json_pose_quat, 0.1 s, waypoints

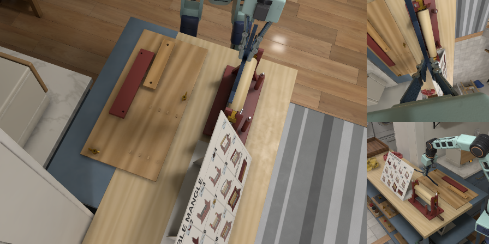R 573 38 317, 33 -8 -94, 26 97 1, 11. Base. Camera 1169 -136 1108, -42 2 -91, -8 100 5
{"arm": {"position": [0.573, 0.038, 0.317], "rotation": [0.169, 0.128, 0.977, -0.017], "gripper": 0.011}, "base": [0.000, 0.000, 0.000]}

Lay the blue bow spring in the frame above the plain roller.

{"arm": {"position": [0.573, 0.060, 0.276], "rotation": [0.174, 0.127, 0.976, -0.015], "gripper": 0.000}, "base": [-0.001, -0.001, 0.000]}
